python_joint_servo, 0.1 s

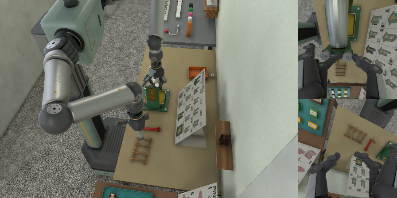R joints 108 73 -120 125 -77 -3 22, 392 -369 327, 0 0 -100, -46 89 0, 36, tips 0 -28 145, 23 102 129, 0 26 147, -23 102 129. L joints 103 5 -129 107 -51 2 6, 426 21 252, 0 0 -100, 100 -5 0, 20, tips 0 20 144, 23 -86 142, 0 -18 146, -23 -84 143. Torso joints 922. Base. Camera 570 -894 1277, -13 61 -78, 99 16 -5
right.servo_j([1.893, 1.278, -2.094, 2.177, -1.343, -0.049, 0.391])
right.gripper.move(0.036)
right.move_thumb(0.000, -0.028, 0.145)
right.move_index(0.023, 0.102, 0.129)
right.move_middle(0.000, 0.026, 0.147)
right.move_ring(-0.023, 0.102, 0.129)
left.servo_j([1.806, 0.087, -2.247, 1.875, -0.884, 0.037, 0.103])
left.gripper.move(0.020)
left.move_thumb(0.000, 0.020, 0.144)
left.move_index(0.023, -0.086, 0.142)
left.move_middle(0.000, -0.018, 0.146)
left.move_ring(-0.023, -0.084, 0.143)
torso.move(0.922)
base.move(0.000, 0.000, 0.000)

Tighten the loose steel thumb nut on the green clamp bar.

right.move_thumb(0.000, -0.028, 0.144)
right.move_middle(0.000, 0.026, 0.146)
right.move_ring(-0.023, 0.102, 0.130)
left.servo_j([1.829, 0.069, -2.277, 1.873, -0.847, 0.063, -0.358])
left.gripper.move(0.006)
left.move_thumb(0.000, 0.005, 0.139)
left.move_index(0.023, -0.084, 0.142)
left.move_middle(0.000, 0.005, 0.137)
left.move_ring(-0.023, -0.081, 0.143)
